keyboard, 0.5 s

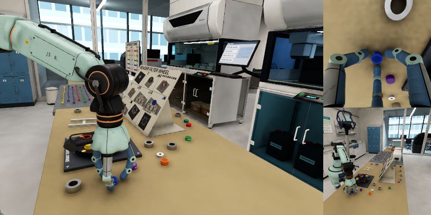R -114 312 422, 1 100 0, -5 0 100, 37, tips 0 -27 146, 23 13 146, -23 13 147. Base. Camera 328, 1 27 96, 100 -4 0

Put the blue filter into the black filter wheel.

> x15 thumb 0 9 0 index -6 -3 0 middle 7 -5 0
